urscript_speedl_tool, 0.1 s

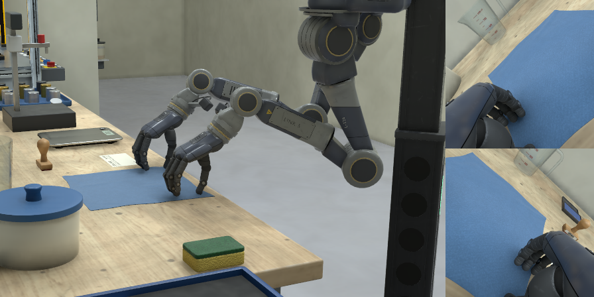R -162 484 1770, -6 100 -3, -88 -7 -46, 41, tips 15 19 125, 21 75 125, 4 76 125, -12 76 122, -27 77 109. L -73 484 1568, -7 100 -2, 97 7 24, 40, tips 15 -20 125, 21 -75 125, 4 -75 125, -13 -76 121, -27 -78 109. Camera 1401, 0 24 97, 100 -1 0

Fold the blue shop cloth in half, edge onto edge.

speedl(in_tool([0.001, 0.005, -0.037, 0.00, 0.00, 0.00]), a=5) # right
rq_move(139) # right
set_thumb([0.000, 0.000, 0.000]) # right
set_index([0.000, 0.000, 0.000]) # right
set_middle([0.000, 0.000, 0.000]) # right
set_ring([0.000, 0.000, 0.000]) # right
set_little([0.000, 0.000, 0.000]) # right
speedl(in_tool([-0.001, -0.008, -0.040, 0.00, 0.00, 0.00]), a=5) # left
rq_move(138) # left
set_thumb([0.006, 0.011, -0.005]) # left
set_index([0.000, 0.000, 0.000]) # left
set_middle([0.000, 0.000, 0.000]) # left
set_ring([0.000, 0.000, 0.000]) # left
set_little([0.000, 0.000, 0.000]) # left
